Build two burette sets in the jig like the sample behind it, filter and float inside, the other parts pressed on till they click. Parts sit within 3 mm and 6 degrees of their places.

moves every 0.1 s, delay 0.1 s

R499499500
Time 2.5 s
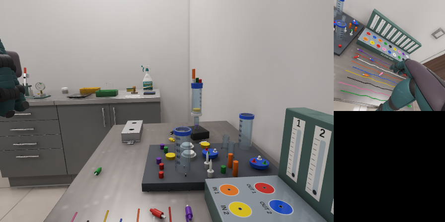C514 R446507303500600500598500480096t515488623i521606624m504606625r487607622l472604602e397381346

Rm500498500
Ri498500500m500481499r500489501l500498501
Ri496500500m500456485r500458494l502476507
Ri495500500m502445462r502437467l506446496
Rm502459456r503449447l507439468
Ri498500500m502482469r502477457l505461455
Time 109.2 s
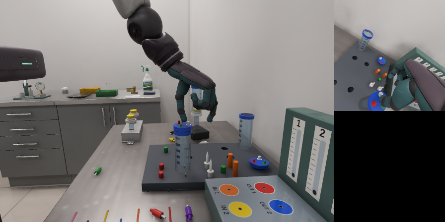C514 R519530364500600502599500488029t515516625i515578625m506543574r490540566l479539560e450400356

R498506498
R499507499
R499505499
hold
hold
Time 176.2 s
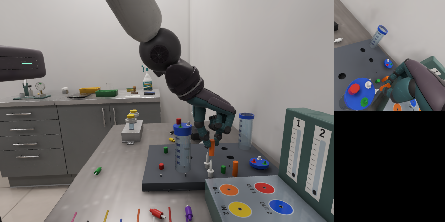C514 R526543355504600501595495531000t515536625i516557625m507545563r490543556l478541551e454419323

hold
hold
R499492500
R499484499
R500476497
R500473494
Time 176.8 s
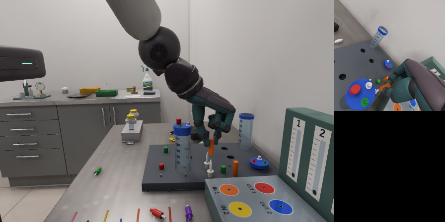C514 R526541356505600501595495531000t515536625i516557625m507545563r490543556l478541551e454417323

R503475483500500501500
R506479472499500503500
R508486464
R508492463499500503500
R506498469
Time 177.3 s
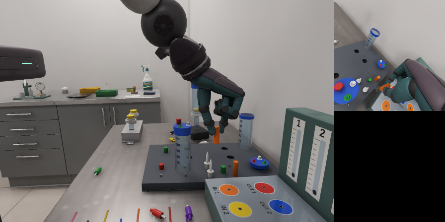C514 R528532348503600501595497531000t515536625i516557625m507545563r490543556l478541551e448413319

R503503478500500502500
R501503488
R500502494
hold
hold
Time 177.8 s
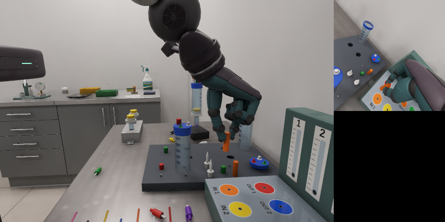C514 R530533340500600500595500531000t515536625i516557625m507545563r490543556l478541551e446416313

hold
R498499505
R496501512500500499500
R494507523500500498500
R492514532500500497500
R491519535501500497500
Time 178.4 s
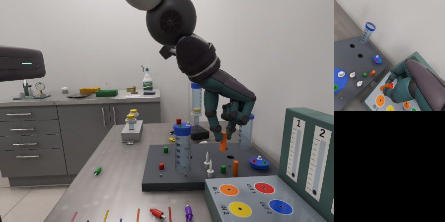C514 R529534344501600500595499531000t515536625i516557625m507545563r490543556l478541551e447416315

R491522532501500497500
R493520524
R495517517500500498500
R497510509
hold
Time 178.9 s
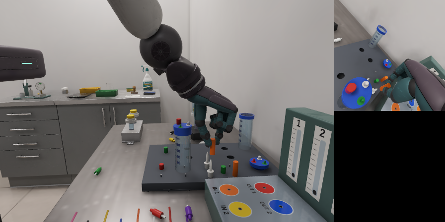C514 R526542355504600501595495531000t515536625i516557625m507545563r490543556l478541551e454418322

hold
hold
hold
R499492500
R499485500
R499477498
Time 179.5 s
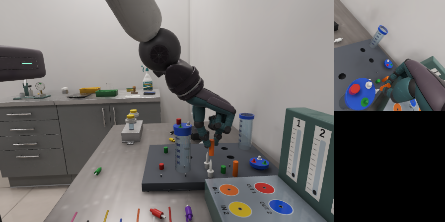C514 R526542355505600501595495531000t515536625i516557625m507545563r490543556l478541551e454418323

R500474494
R503474483500500501500
R506478472500500503500
R507485464499500504500
R507492463
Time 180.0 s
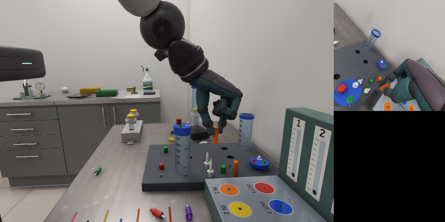C514 R528533350503600501595497531000t515536625i516557625m507545563r490543556l478541551e449413321

R505498470499500502500
R504503478
R502503488500500501500
hold
R499501498
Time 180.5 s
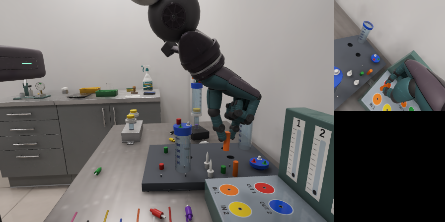C514 R530533340500600500595500531000t515536625i516557625m507545563r490543556l478541551e446416313

hold
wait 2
R498499505
R496501512500500499500
R493507523501500498500
R491514532501500497500
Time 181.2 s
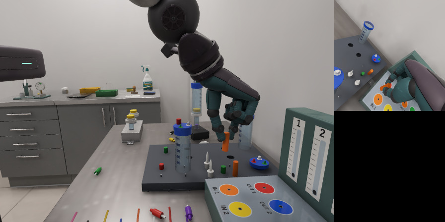C514 R529533342501600500595499531000t515536625i516557625m507545563r490543556l478541551e447416314

R491519534501500497500
R491521532501500497500
R493520525
R495517517501500498500
R497510509
